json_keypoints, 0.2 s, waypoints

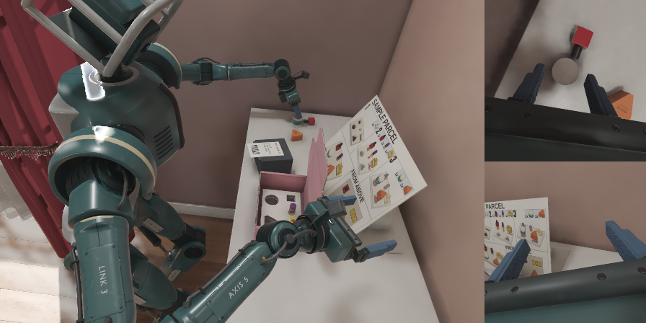R 557 -250 268, 92 34 -17, 35 -94 0, 110. L 563 507 54, 42 5 -90, 15 -99 1, 58. Base. Camera 272 -660 764, 5 76 -65, 100 -2 5
{"right": {"points": [445.6, -291.6, 288.6, 533.8, -189.5, 268.1, 579.2, -311.4, 268.6]}, "left": {"points": [511.9, 500.5, 162.6, 568.5, 468.2, 54.5, 557.1, 545.8, 53.8]}, "base": [0.0, 0.0, 0.000]}

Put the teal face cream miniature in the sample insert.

{"right": {"points": [445.6, -291.7, 288.7, 533.8, -189.6, 268.2, 579.1, -311.4, 268.8]}, "left": {"points": [517.1, 500.9, 142.3, 574.3, 469.4, 34.2, 562.8, 547.0, 34.0]}, "base": [-0.1, -0.1, 0.000]}
